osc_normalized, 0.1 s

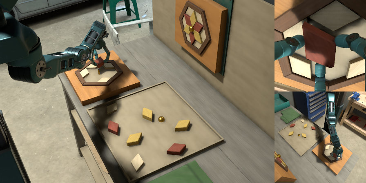R 476 479 87, 0 0 -100, 1 -100 0, 50, tips 0 -34 152, 29 17 152, -28 16 152. Base. Camera 43 -1060 1098, 31 72 -62, 90 -43 -6

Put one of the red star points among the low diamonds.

[-0.002, -0.001, -0.017, -0.003, -0.009, -0.007, 0.52, 0.000, 0.000, 0.000, -0.006, -0.006, -0.003, 0.000, 0.000, 0.000, 0.000, 0.000, 0.000]
